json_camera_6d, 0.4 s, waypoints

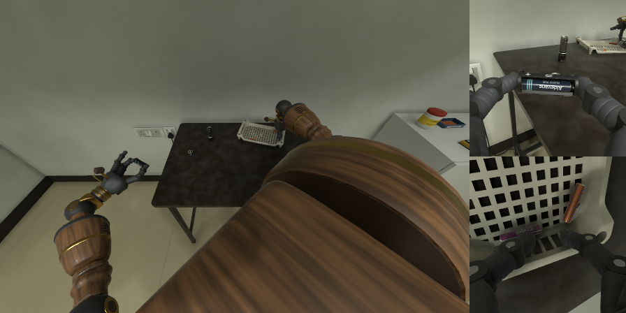R 276 -145 990, 17 37 91, 26 -91 32, 24, tips 0 -21 145, 23 99 133, 0 20 147, -23 101 131. L -400 32 678, 50 -64 59, 87 37 -33, 49, tips 0 34 144, 23 -81 144, 0 -33 146, -23 -81 144. Camera 671, 0 -68 -74
{"right": {"position": [0.276, -0.145, 0.990], "rotation": [-0.949, -0.184, 0.257, 0.264, -0.909, 0.322], "gripper": 0.024, "thumb": [0.000, -0.021, 0.145], "index": [0.023, 0.099, 0.133], "middle": [0.000, 0.020, 0.147], "ring": [-0.023, 0.101, 0.131]}, "left": {"position": [-0.400, 0.032, 0.678], "rotation": [0.009, -0.674, -0.738, 0.869, 0.371, -0.328], "gripper": 0.049, "thumb": [0.000, 0.034, 0.144], "index": [0.023, -0.081, 0.144], "middle": [0.000, -0.033, 0.146], "ring": [-0.023, -0.081, 0.144]}}

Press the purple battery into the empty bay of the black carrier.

{"right": {"position": [0.260, -0.149, 0.993], "rotation": [-0.949, -0.184, 0.257, 0.263, -0.909, 0.322], "gripper": 0.024, "thumb": [0.000, -0.022, 0.145], "index": [0.023, 0.103, 0.129], "middle": [0.000, 0.020, 0.147], "ring": [-0.023, 0.104, 0.129]}, "left": {"position": [-0.401, 0.032, 0.678], "rotation": [0.009, -0.674, -0.738, 0.869, 0.371, -0.328], "gripper": 0.034, "thumb": [0.000, 0.008, 0.136], "index": [0.023, -0.081, 0.144], "middle": [0.000, 0.007, 0.131], "ring": [-0.023, -0.081, 0.144]}}
